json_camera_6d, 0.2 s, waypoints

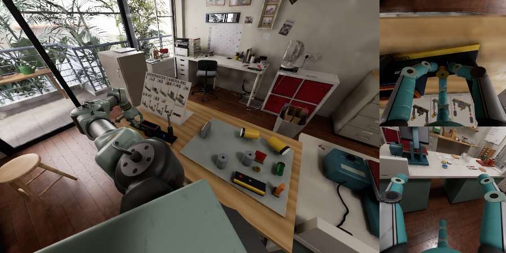R 447 612 -104, 83 -9 55, 41 77 -49, 142, tips 0 -82 147, 71 41 147, -71 41 147. L -356 -20 869, 12 62 77, -99 -2 17, 26, tips 0 21 146, 18 -10 146, -20 -11 147. Base. Head 66 41. Camera 596, 0 -75 -66
{"right": {"position": [0.447, 0.612, -0.104], "rotation": [0.375, -0.631, -0.678, 0.407, 0.770, -0.492], "gripper": 0.142, "thumb": [0.000, -0.082, 0.147], "index": [0.071, 0.041, 0.147], "middle": [-0.071, 0.041, 0.147]}, "left": {"position": [-0.356, -0.020, 0.869], "rotation": [-0.118, 0.782, -0.612, -0.985, -0.017, 0.169], "gripper": 0.026, "thumb": [0.000, 0.021, 0.146], "index": [0.018, -0.010, 0.146], "middle": [-0.020, -0.011, 0.147]}, "base": [0.000, 0.000, 0.000], "head": [1.158, 0.720]}

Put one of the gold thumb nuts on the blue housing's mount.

{"right": {"position": [0.447, 0.612, -0.104], "rotation": [0.375, -0.631, -0.679, 0.407, 0.770, -0.491], "gripper": 0.142, "thumb": [0.000, -0.082, 0.147], "index": [0.071, 0.041, 0.147], "middle": [-0.071, 0.041, 0.147]}, "left": {"position": [-0.356, -0.025, 0.863], "rotation": [-0.119, 0.782, -0.612, -0.985, -0.017, 0.169], "gripper": 0.026, "thumb": [0.000, 0.020, 0.146], "index": [0.017, -0.010, 0.146], "middle": [-0.018, -0.011, 0.146]}, "base": [0.000, 0.000, 0.000], "head": [1.158, 0.720]}
